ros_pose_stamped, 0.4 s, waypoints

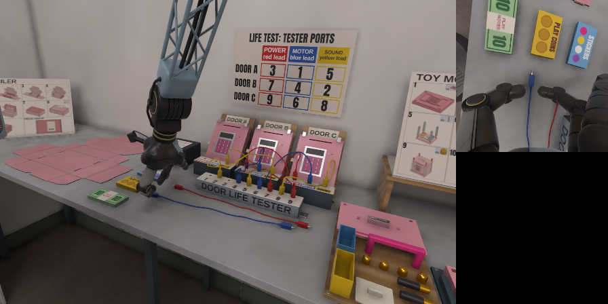R 369 521 39, -16 29 -94, 56 81 16, 21, tips 0 -23 158, 30 122 159, 0 21 160, -30 124 157. Base. Camera 375 -188 402, 27 90 -34, 96 -27 5
pose: {position: {x: 0.3686, y: 0.5207, z: 0.0387}, orientation: {x: -0.284, y: -0.944, z: -0.120, w: 0.119}}
gripper: {position: 0.0205}
thumb: {thumb_x: 0.0000, thumb_y: -0.0233, thumb_z: 0.1582}
index: {index_x: 0.0303, index_y: 0.1224, index_z: 0.1591}
middle: {middle_x: 0.0000, middle_y: 0.0206, middle_z: 0.1601}
ring: {ring_x: -0.0303, ring_y: 0.1244, ring_z: 0.1573}
base: {forward: 0.0000, left: 0.0000, turn_left: 0.000}

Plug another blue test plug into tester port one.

pose: {position: {x: 0.3761, y: 0.5164, z: 0.0395}, orientation: {x: -0.251, y: -0.890, z: -0.173, w: 0.340}}
gripper: {position: 0.0197}
thumb: {thumb_x: 0.0000, thumb_y: -0.0232, thumb_z: 0.1582}
index: {index_x: 0.0303, index_y: 0.1256, index_z: 0.1562}
middle: {middle_x: 0.0000, middle_y: 0.0201, middle_z: 0.1599}
ring: {ring_x: -0.0303, ring_y: 0.1245, ring_z: 0.1575}
base: {forward: -0.0001, left: 0.0001, turn_left: 0.000}
